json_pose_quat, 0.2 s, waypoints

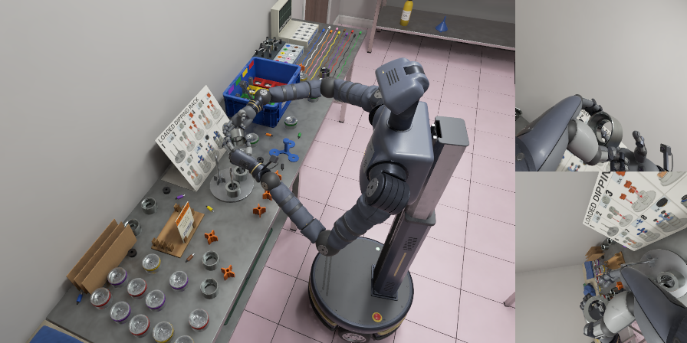R 644 -99 306, -8 96 28, 73 25 -64, 79, tips 15 0 125, 24 94 126, 7 94 126, -10 40 66, -21 39 60. L 620 -38 301, 40 -91 11, -83 -41 -36, 56, tips 16 -8 125, 23 -80 125, 6 -79 125, -10 -43 56, -22 -41 51. Base. Camera 263 1006 1305, 17 -65 -74, -98 -22 -4
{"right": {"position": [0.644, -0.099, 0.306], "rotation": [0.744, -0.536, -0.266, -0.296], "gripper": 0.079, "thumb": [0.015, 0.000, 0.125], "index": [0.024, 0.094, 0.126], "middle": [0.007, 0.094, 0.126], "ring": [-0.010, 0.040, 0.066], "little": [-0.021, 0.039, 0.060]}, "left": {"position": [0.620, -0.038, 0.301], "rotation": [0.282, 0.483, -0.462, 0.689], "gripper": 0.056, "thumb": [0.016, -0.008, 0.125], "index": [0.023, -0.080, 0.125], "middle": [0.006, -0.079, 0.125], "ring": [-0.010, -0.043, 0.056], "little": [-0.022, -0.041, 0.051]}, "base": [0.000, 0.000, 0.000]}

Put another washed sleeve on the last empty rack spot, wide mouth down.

{"right": {"position": [0.636, -0.086, 0.305], "rotation": [0.742, -0.536, -0.267, -0.302], "middle": [0.006, 0.094, 0.126], "ring": [-0.010, 0.040, 0.065], "little": [-0.022, 0.039, 0.059]}, "left": {"position": [0.619, -0.038, 0.302], "gripper": 0.041, "thumb": [0.019, -0.042, 0.118], "index": [0.022, -0.064, 0.123], "middle": [0.006, -0.063, 0.121], "little": [-0.021, -0.041, 0.051]}}
